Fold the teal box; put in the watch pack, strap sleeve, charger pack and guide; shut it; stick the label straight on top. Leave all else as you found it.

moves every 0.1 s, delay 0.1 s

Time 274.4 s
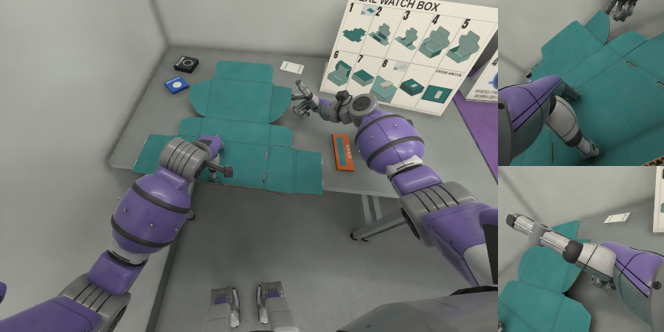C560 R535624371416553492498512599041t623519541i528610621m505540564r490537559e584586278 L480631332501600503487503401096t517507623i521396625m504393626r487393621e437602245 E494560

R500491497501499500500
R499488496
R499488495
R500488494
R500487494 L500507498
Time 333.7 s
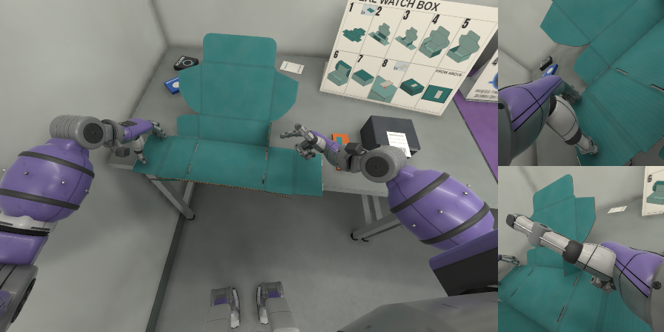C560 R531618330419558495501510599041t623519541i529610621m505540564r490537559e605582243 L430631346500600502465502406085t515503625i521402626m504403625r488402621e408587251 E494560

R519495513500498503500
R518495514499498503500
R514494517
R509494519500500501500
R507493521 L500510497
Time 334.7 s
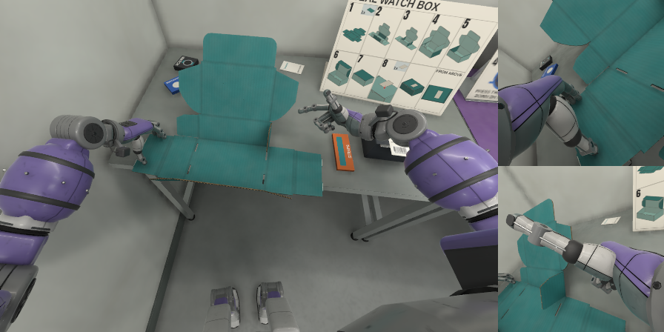C560 R544611348416553492498511599041t623519541i529610621m505540564r490537559e606579256 L430631346500600502465501406085t515503624i521402626m504403625r488402621e408587251 E494560

R502495519 Lt500493501
R496496517 Lm499502501
R493497516
R492497515 L500511497t500494500
R488497511
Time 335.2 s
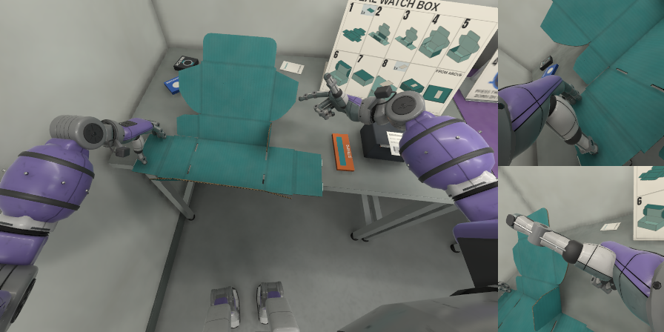C560 R545608358416553492498511599041t623519541i529610621m505540564r490537559e602580266 L430631346500600502465502406085t515503625i521402626m504403626r488402621e408587251 E494560

R482498505
R479498502
R479497501 Lt500495501
R486499500
R494500501 Lm499503500
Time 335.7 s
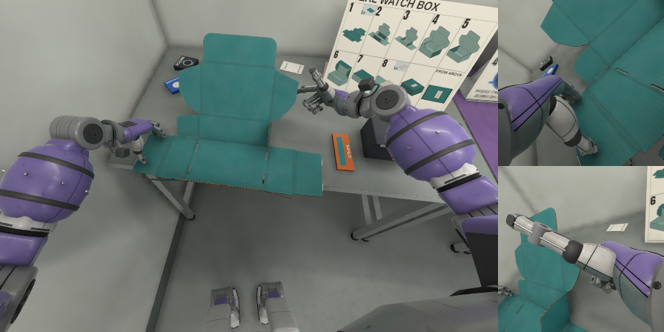C560 R536607360416553492498511599041t623519541i529610621m505540564r490537559e599581268 L430631346500600502465502406085t515503624i521402626m504402626r488402621e408587251 E494560

hold
hold
R499496495 Lt501494501
R498491488 Lm500503501
R497489486
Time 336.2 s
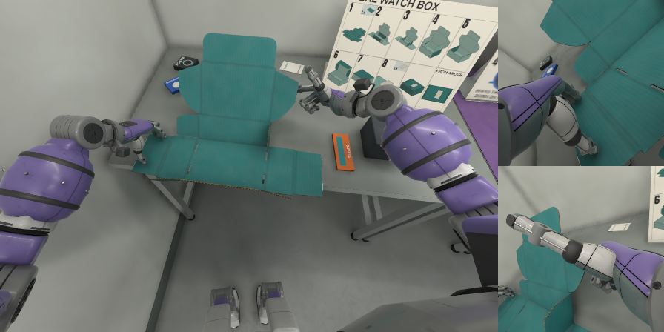C560 R535606358416553492498511599041t623519541i529610621m505540564r490537559e601580266 L430631346500600501465501406085t515503624i521402626m504403625r488402621e408586251 E494560

R497490486
R497491486499500500500
R497492486
R497492486
R497491486
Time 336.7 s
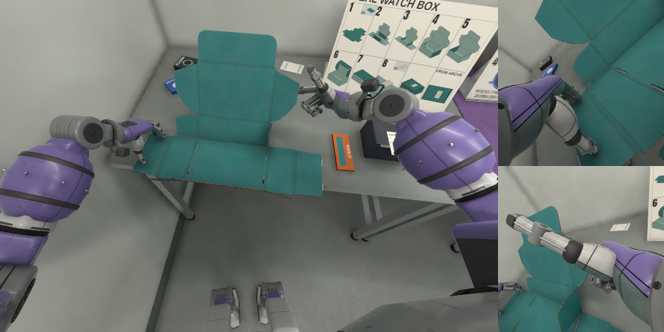C560 R533600350416553492498511599041t623519541i529610621m505540564r490537559e605578261 L430631346500600501465501406085t515503624i521402626m504402625r488402621e408586251 E494560

R496492485
R496494484
R496495484
R497495484
R497495484 Lt501494501
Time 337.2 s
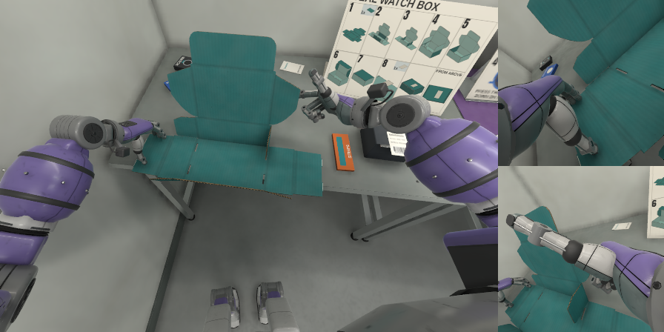C560 R532597343416553492498511599041t623519541i529610621m505540564r490537559e609576257 L430631346500600501465501406085t515503624i521402626m504402625r488402621e408586251 E494560

R497497484
R497498485
R497499486e507493491
R498499492 Lt500493501
R499500498
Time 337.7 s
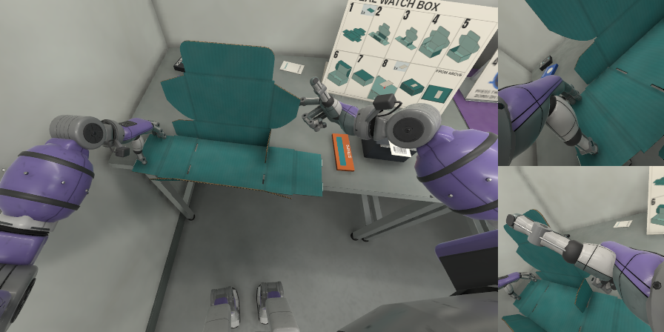C560 R531595334416553492498511599041t623519541i529610621m505540564r490537559e613573251 L430631346500600501465501406085t515503624i521402626m504402625r488402621e408586251 E494560

hold
Lm499504502
hold
hold
R500501507
R502502513 L500511498t501493501
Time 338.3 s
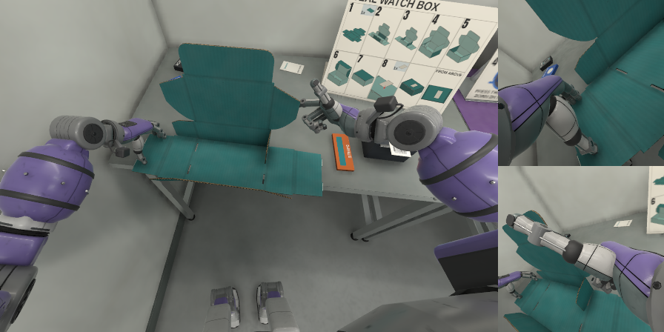C560 R531595333416553492498511599041t623519541i529610621m505540564r490537559e613572250 L430631346500600502465502406085t515503624i521402626m504403626r488402621e408587251 E494560

R502502516 Lm500504501
R502502516 Lm500504500
R502503516
R501505516
R501506517
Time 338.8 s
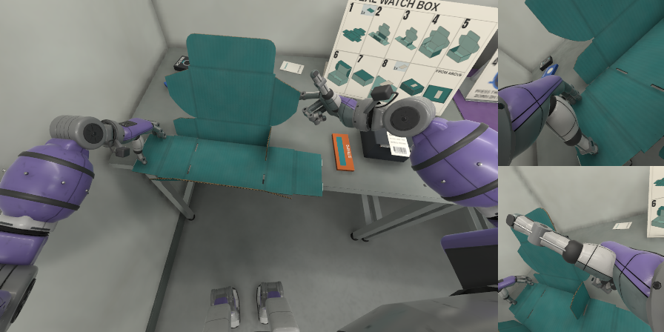C560 R532596341416553492498512599041t623519541i529610621m505540564r490537559e611574255 L430631346500600502465502406085t515503624i521402626m504403625r488402621e408587251 E494560

R503505516
R510504509
R517503501
R521502498 Lm499503501
R522501499
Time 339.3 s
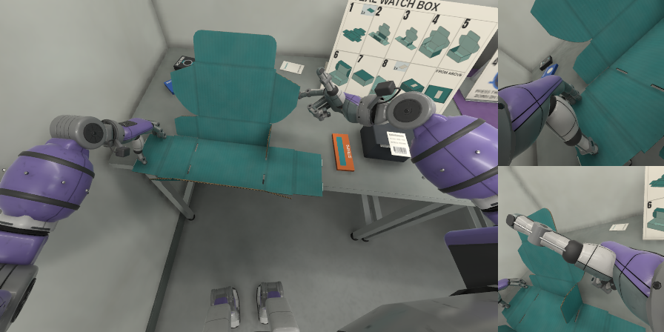C560 R539598345416553492498511599041t623519541i529610621m505540564r490537559e610574257 L430631346500600502465501406085t515503624i521402626m504403625r488402621e408587251 E494560

R521502499
R519502499
R511501500
R503501501500500500500
hold
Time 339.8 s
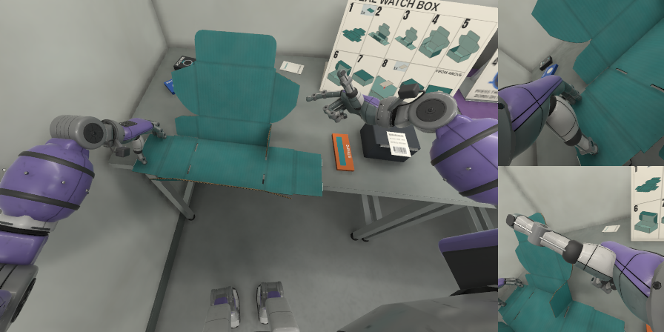C560 R547598345416553492498511599041t623519541i529610621m505540564r490537559e613571254 L430631346500600502465501406085t515503624i521402626m504403625r488402621e408587251 E494560

Lt500492501
R500500500500499500500 L500509498t500495501i500497500m500500501r500497500
R501499497501496497500 L501501498499499500500t501499500i500494499m500493501r500493500
R503499494501492494500 L501491499499498499500t502500500i500493499m500491501
R504498492501490493500 L502482501500498499500t501505500i500495499m500490501r500494500
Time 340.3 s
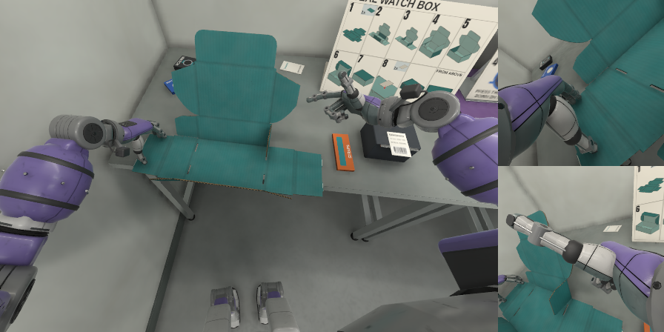C560 R548598343419557488493510599041t623519541i529610621m505540564r490537559e614570254 L430629345500600501466501406089t516501625i521397625m504397626r488397622e408586250 E494560

R505498490501490493500 L503477501500498500500t499509499m500496499
R505498490501490493500 L505481494500498500500t499509499r500498500
R505498491501489493500 L506486488501497500500
R505499491501489493500 L507488485t500503499
R505499490502490493500 L507488485501498499500
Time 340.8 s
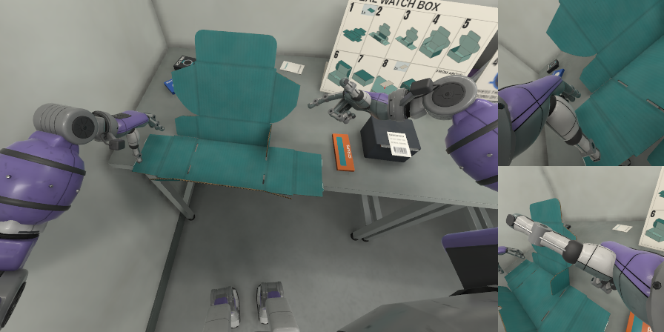C560 R551597337430567475475510596041t623519541i529610621m505540564r490537559e616566256 L433619342500600502470502405096t516511623i521394624m504393625r487393621e405585248 E494560

R505499490502490493500 L507488485501498499500
R505499490501490493500 L507488485500497499500
R505499490501489493500 L507487485500498500500
R504499490501489493500 L508488486501498500500
R504499490501490493500 L511490487501498500500
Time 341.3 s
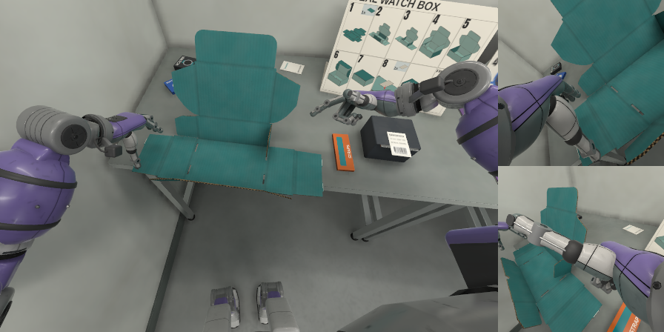C560 R554597332444576466460511591041t623519541i529610621m505540564r490537559e618562257 L436613335501600504474504404096t516512623i521394624m504393625r487393621e404585243 E494560

R504498490501490493500 L515493487501498499500
R504498490501490493500 L517494489
R504499490501490493500 L517494490501499500500
R505499490501490493500 L517494490501499500500
R504499490501490494500 L516494489501498499500
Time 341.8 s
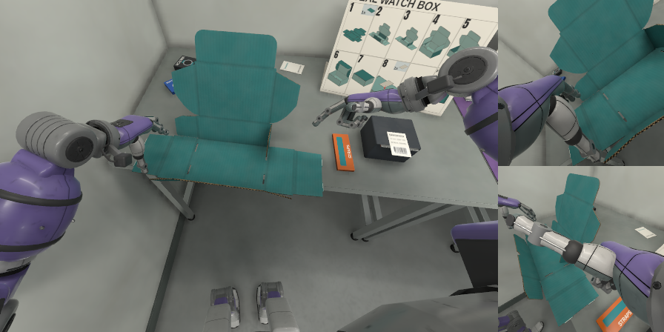C560 R556596326462583459446516582041t623519541i529610621m505540564r490537559e619559259 L444608329501600507477507403096t516512623i521394624m504393625r487393621e405587239 E494560

R500500491503490495500 L516495489501498499500
R495502491505489495500 L517494489502499500500
R494503491505489496500 L517494489502499500500
R494502492505489497500 L517494488
R494502492505490497500 L517494488501498499500
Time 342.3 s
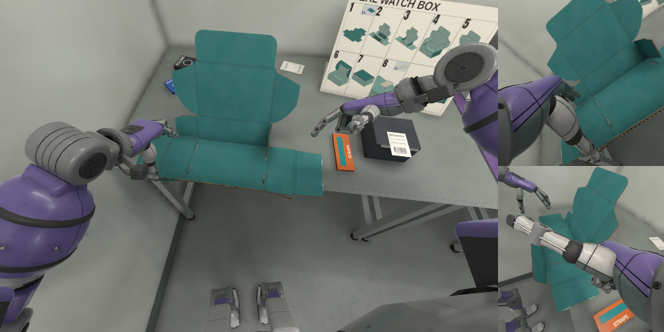C560 R556597321478588459432516572041t623519541i529610621m505540564r490537559e619557260 L453605322502599510480510403096t516512623i521394624m504393625r487393621e409590237 E494560

R494503492506490496500 L518494488
R495503492506489496500 L519498490502499500500
R495502492505489497500 L521502491502499500500
R495502491505490497500 L523505491502498500500
R495502491505490497500 L523506491502498500500
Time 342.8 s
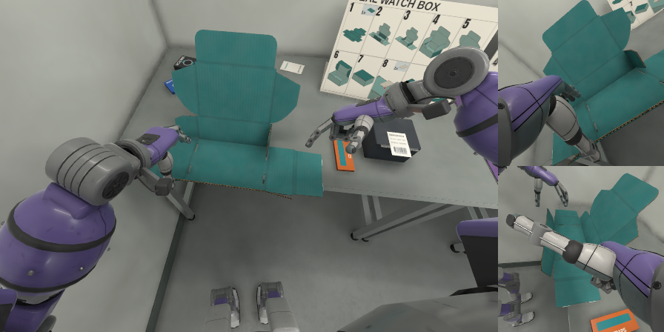C560 R553598317492594466419514557041t623519541i529610621m505540564r490537559e619558261 L464604316502599514483514402096t516512623i521394624m504393625r487393621e417595234 E494560

R495503491506489496500 L523507491502499500500
R495503491506489496500 L522508491502499499500
R495502491505490497500 L515513495
R495502491505490497500 L506517499
R494502491505490496500 L502520501
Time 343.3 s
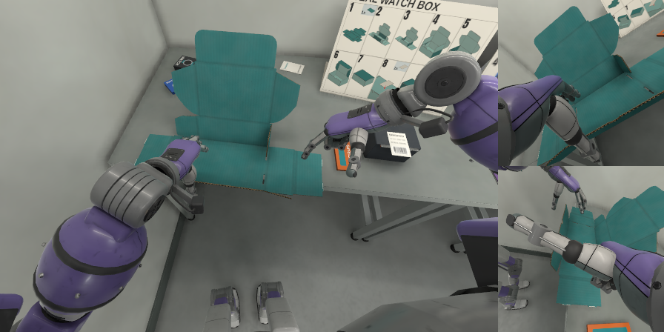C560 R551600313503597475411514543041t623519541i529610621m505540564r490537559e619558261 L473609313503599516485517403096t516512623i521394624m504393625r487393621e423598231 E494560

R494502491506490496500 L501520501
R494502490506489497500 L501521501
R494503490505490497500 L501520501
R492506487504491498500 L501520502
R489509484504492499500 L501520504
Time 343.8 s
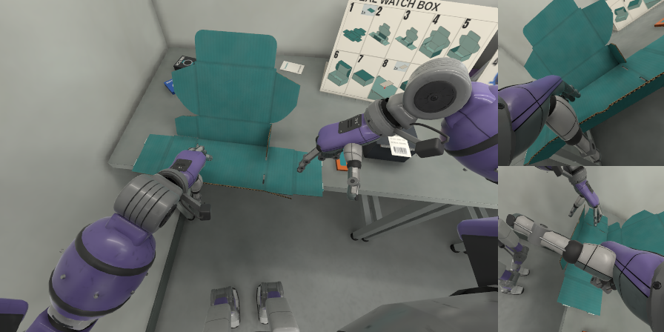C560 R548601308514598487405517527041t623519541i529610621m505540564r490537559e619558261 L474620314503599516485516402096t516512623i521394624m504393625r487393621e424598226 E494560

R488511481504492499500 L501520506
R488511481504492499500 L502519506
R488511482503492499500 L501517504
R488511484503493500500 L500514502
R493507490502496500500 L500508501
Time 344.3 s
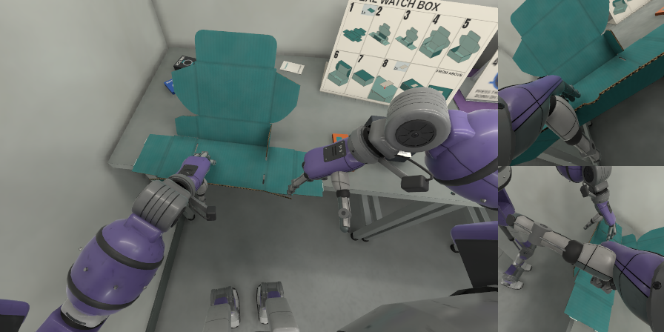C560 R542607299517598496403517514041t623519541i529610621m505540564r490537559e618561259 L474630316503599516485516402096t516512623i521394624m504393625r487393621e425599225 E494560

R498502496501498500500
R500500500
hold
hold
L500502500
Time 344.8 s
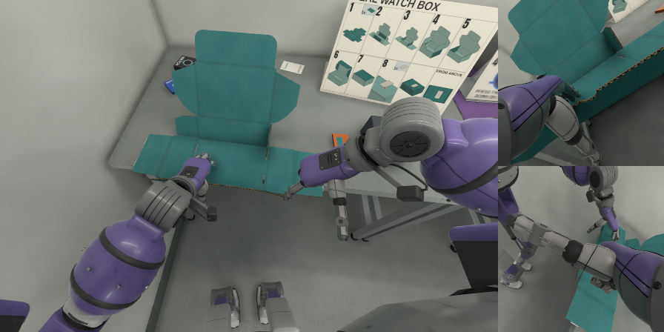C560 R541608298517599498402517512041t623519541i529610621m505540564r490537559e618562258 L474631316503599516485516403096t516512623i521394624m504393625r487393621e426599224 E494560

L500503500
L500504500
L500504500
L500504501
L500503501
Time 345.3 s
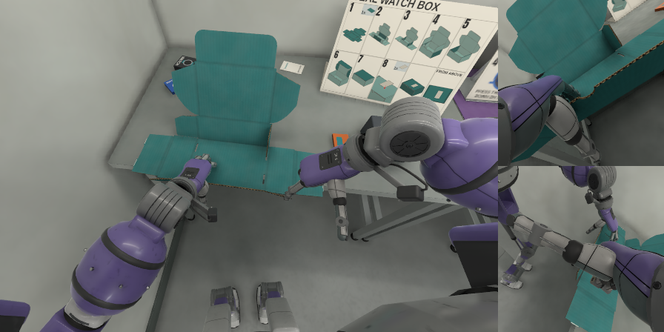C560 R541608298517599498402517512041t623519541i529610621m505540564r490537559e618562258 L474633317503599516485516403096t516512623i521394624m504393625r487393621e426599224 E494560

L500502501t499500500
L500502500
hold
hold
hold
L500501501497500501500m501501500
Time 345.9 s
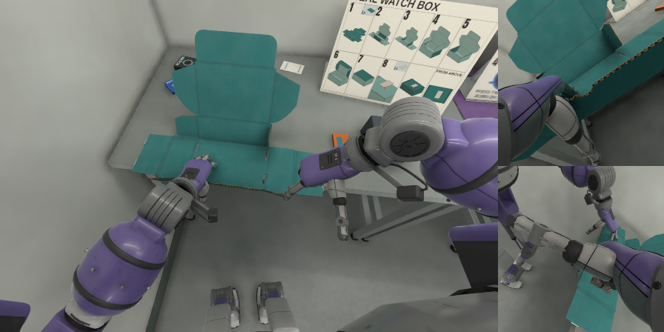C560 R541608298517599498402517512041t623519541i529610621m505540564r490537559e618562258 L474633317503599517485517403096t515512623i521394624m504393625r487393621e426599224 E494560

L500501502494500501500
L500502502493500501500
L500503502493500501500m500500501
L500503502492500501500
L500503501491500501500t501500500
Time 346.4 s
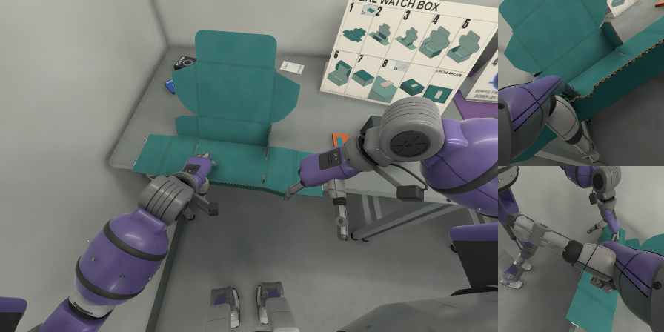C560 R541608298517599498402517512041t623519541i529610621m505540564r490537559e618562258 L474632318501599511485511402096t515512623i521394624m504394624r487393621e427600228 E494560

L500504501491500501500m500499502
L500504501491500501500
L499505501491500501500
L499505501491500501500
L500505501491500502500
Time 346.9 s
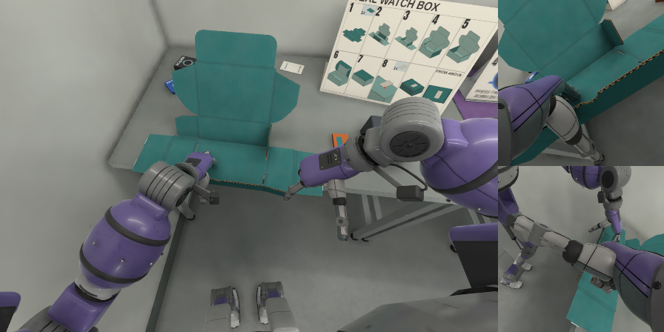C560 R541608298517599498402517512041t623519541i529610621m505540564r490537559e617562259 L475631318500600501485501401096t516512623i521394624m504395625r487393621e428600234 E494560

L500505501490500502500t500499500m500498502
L500505501490500501500m500497501
L499505500490500501500
L499505500490500501500t499501500m500496501
L499505501490500501500m500496501
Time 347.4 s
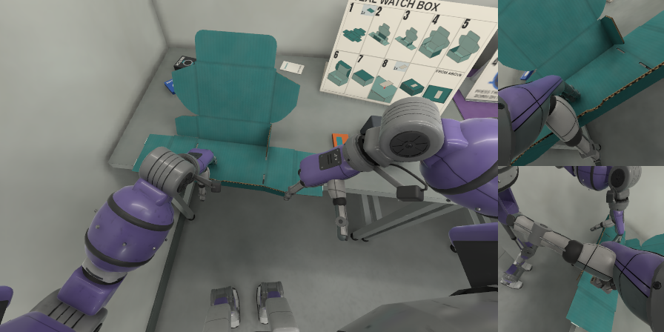C560 R541608298517599498402517512041t623519541i529610621m505540564r490537559e617562259 L475629318498600491485491402096t516511623i521394624m504395625r487393621e430600241 E494560

L500505501490500501500
L500505500490500501500m499495500
Lt500499500
L499507499
Lm500495500
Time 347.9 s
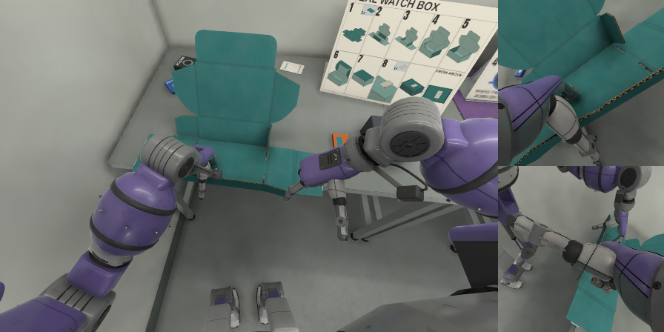C560 R541608298517599498402517512041t623519541i529610621m505540564r490537559e617562258 L475628319497599483485483403096t515512623i521394624m504395626r487393621e431600245 E494560

Lm500494500
hold
L499507499
hold
L499506499
Lm500493499
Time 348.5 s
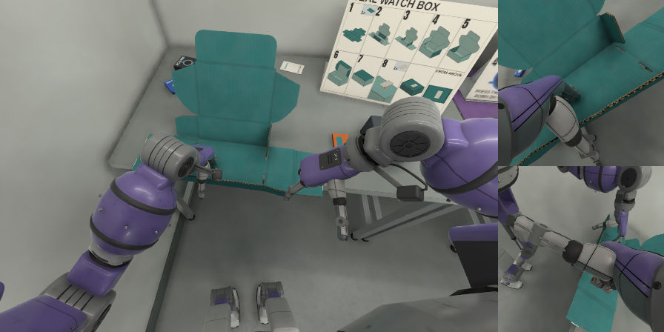C560 R541608298517599498402517512041t623519541i529610621m505540564r490537559e617562258 L475628319497598483485483403096t515512623i521394624m504395626r487393621e431600245 E494560

L499505500
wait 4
Lm499493499
hold
hold
hold
L500505500497500500500
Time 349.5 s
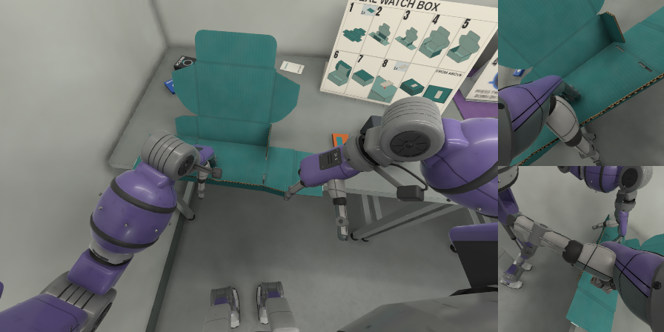C560 R541608298517599498402517512041t623519541i529610621m505540564r490537559e618562258 L475628319496598482485481403096t515512623i521394624m504394625r487393621e432600246 E494560

hold
Lm499492500
L499506499
L499505499
hold
hold
hold
Lm499492499
hold
hold
Lm499492498
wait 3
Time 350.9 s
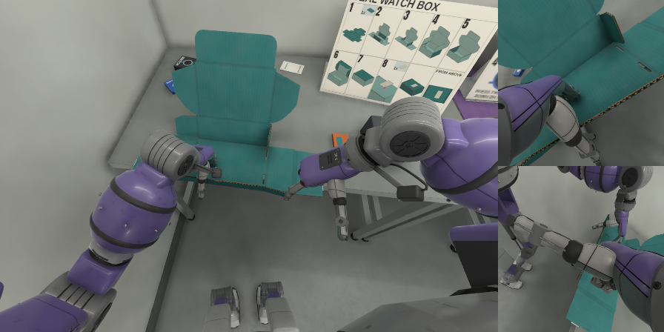C560 R541608298517599498402517512041t623519541i529610621m505540564r490537559e617562258 L475628318497598481485481403096t515512623i521394624m504393625r487393621e432600246 E494560

hold
Lm499493499
hold
hold
hold
hold
Lm499493500
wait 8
Lm500493499
hold
hold
hold
hold
Lm499493499
hold
hold
hold
hold
hold
hold
R499507502
R498513502
R497515502
R497515503
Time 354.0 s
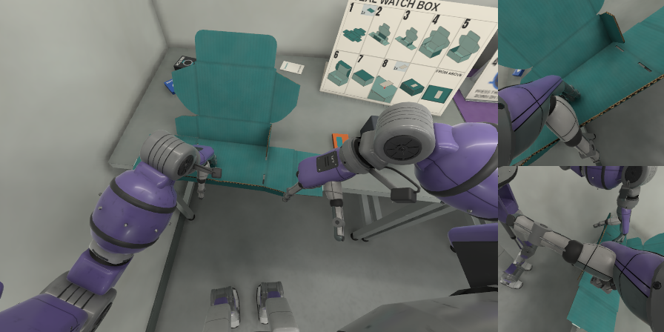C560 R540612298517599498402517512041t623519541i529610621m505540564r490537559e616565258 L475628319497598481485481403096t515512623i521394624m504393625r487393621e432600246 E494560

R497515503
R497515503500500499500
R497514503
R498513504
R500508506
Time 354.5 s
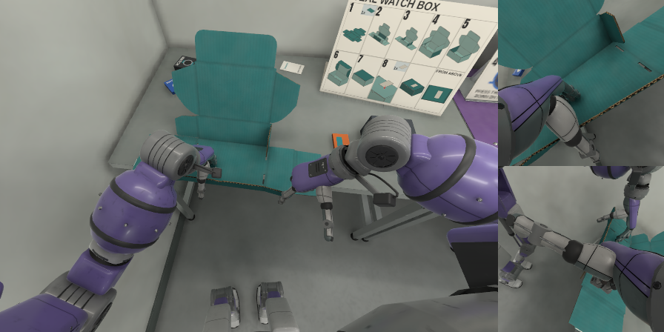C560 R539619299518598498402518512041t623519541i529610621m505540564r490537559e614568258 L475628318497598481485481403096t515512623i521394624m504393625r487393621e432600246 E494560

R504502508
R505499509
R506499509
R505499511
R504498512
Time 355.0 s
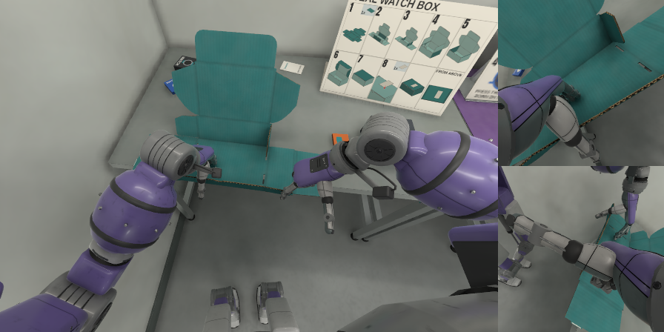C560 R541620304518598498402518512041t623519541i529610621m505540564r490537559e614569259 L475628319497598481485481403096t515512623i521394624m504393625r487393621e432600246 E494560

R503497513
R503498513
R502498513 Lm499494499
R501499513
R500499513
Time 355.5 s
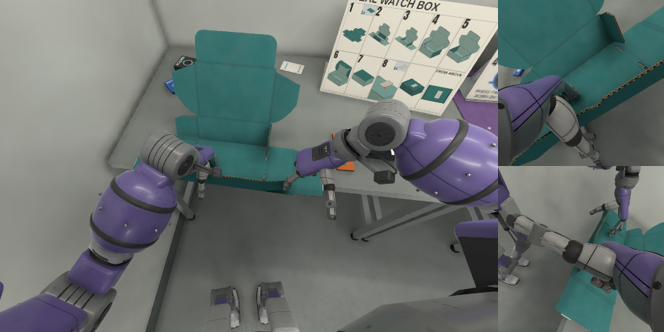C560 R543619310518598498402518511041t623519541i529610621m505540564r490537559e613569262 L475628318497598481485481403096t515512623i521394624m504393625r487393621e432600246 E494560

R499499512
R498499511
R497499511
R496500511 Lm499494500
R495499511
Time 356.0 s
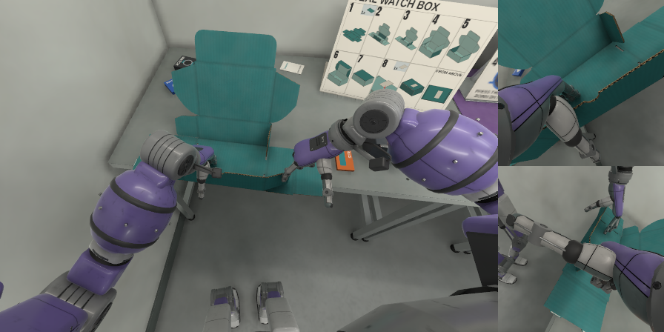C560 R542619316518598498402518511041t623519541i530609622m505540564r490537559e610571265 L475628319497598481485481403096t515512623i521394624m504393625r487393621e432600246 E494560

R494499509
R493499508
R492499508 Lm499494500
R492499508
R491498507500500500500
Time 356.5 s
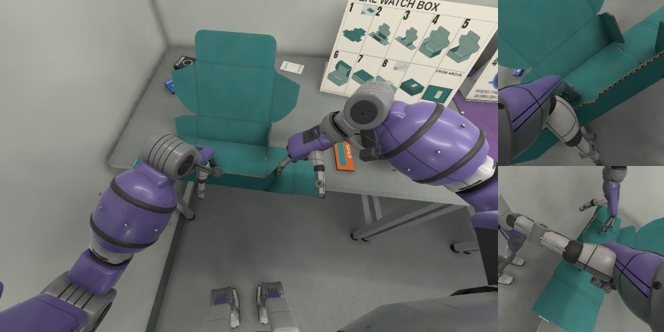C560 R538618320518598498402518511040t623519541i529609622m505540564r490537559e605573270 L475628319497598482485481403096t515512623i521394624m504393625r487393621e432600246 E494560

R490498505
R490498504
R490499504
R490499504
R489500503
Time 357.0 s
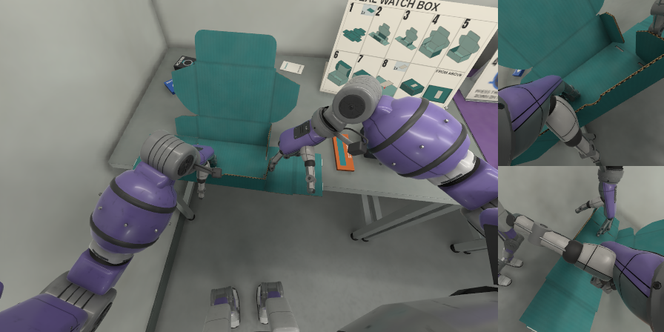C560 R533617322518598498402518511040t623519541i529609622m505540564r490537559e601575274 L475628319497598482485481403096t515512623i521394624m504394626r487393621e432600246 E494560

R488500501
R489500501
R489500500 Lm499494499
R490500499
R490500498
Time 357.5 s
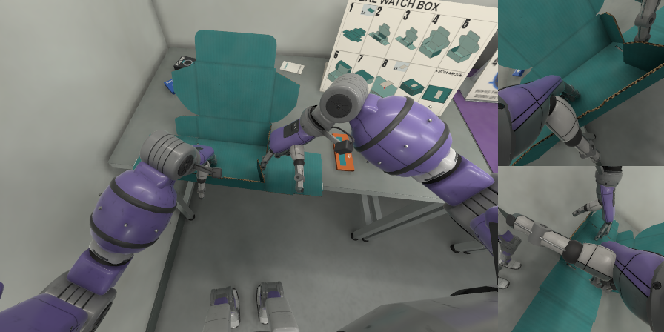C560 R528617322518598498402518511040t623519541i529609622m505540564r490537559e598577276 L475628319497598482485481403096t515512623i521394624m504394625r487393621e432600246 E494560

R490500498 Lm500494499
R491501497
R492502497
R492502496
R492502496
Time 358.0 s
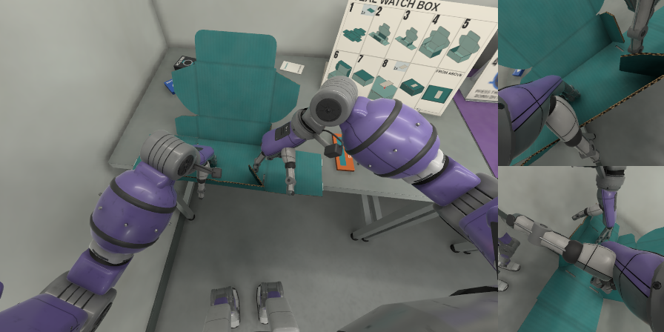C560 R523617321518598498402518511040t623519541i529609622m505540564r490537559e594579277 L475628319497598481485481403096t515512623i521394624m504393625r487393621e432600246 E494560

R491503494
R491503492 Lm499495500
R493502494
hold
hold
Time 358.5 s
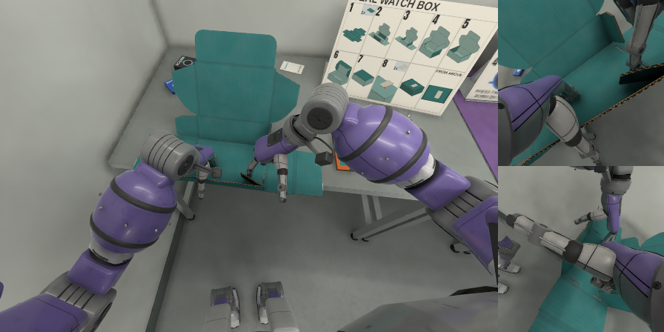C560 R519618318518598498402518511040t623519541i528609622m505540564r490537559e593581277 L475628319497598481485481403096t515512623i521394624m504393625r487393621e432600246 E494560

R500501501
hold
hold
hold
hold
hold
Lt501500500
Lt501499500
hold
hold
Lt499501500
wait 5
Lm499496500
Lt500499500
Lt500498500
hold
hold
Lt500501500
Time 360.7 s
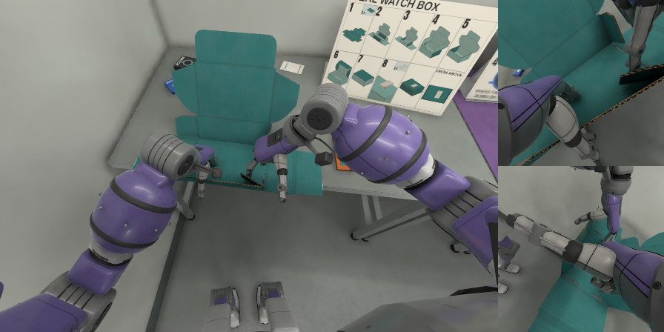C560 R519618318518598498402518511041t623519541i528609622m505540564r490537559e593581277 L475628319497598482485481403096t515512623i521394624m504394625r487393621e432600246 E494560

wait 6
R499500499
R498500497 Lt500499500
R497500496500499501500
R497500497 Lt500498500
R499500498 Lm500496500
Lt501498501
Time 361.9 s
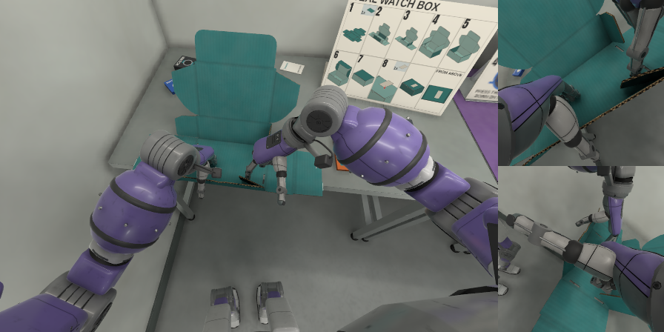C560 R518618316517599498402517511041t623519541i528609622m505540564r490537559e593581276 L475628319497598482485481403096t515511623i521394624m504394625r487393621e432600246 E494560

Lt501497501
Lt501496501
Lt500497501
Lt500499500
hold
R503500504 Lm499496501
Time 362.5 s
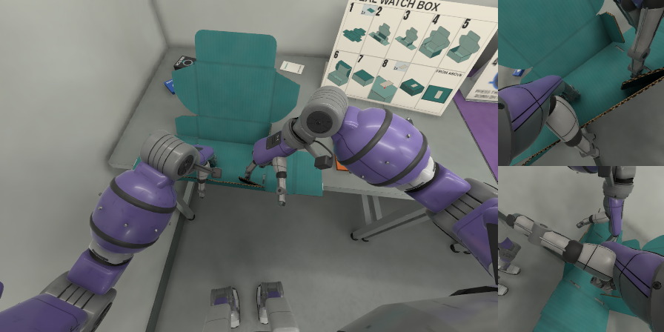C560 R518618316517599498402517511041t623519541i528609622m505540564r490537559e593581276 L475628319497598482485481403096t516508624i521394624m504394625r487393621e432600246 E494560

R510498510
R516496514
R521496514 Lt499503500
R524497509 Lt499504500
R524497503 Lm499495499
